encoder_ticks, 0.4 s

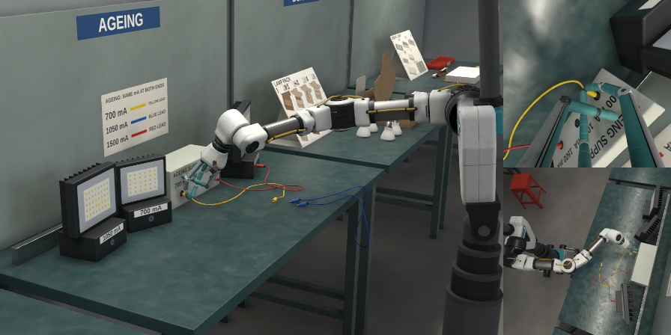R joints 90 8 -90 57 55 -71 69, 889 -38 40, 51 -11 -85, 83 -19 52, 34, tips 0 53 154, 7 -2 198, -6 -6 196. Torso joints 257. Base. Camera 248 2017 811, 20 -93 -30, -98 -21 1
3066,2135,1019,2702,2674,1239,2835,34,0,53,154,7,-2,198,-6,-6,196,257,0,0,2048

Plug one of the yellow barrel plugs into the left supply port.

3069,2135,1020,2692,2673,1243,2829,46,0,53,155,-18,0,189,17,-1,189,257,0,0,2048
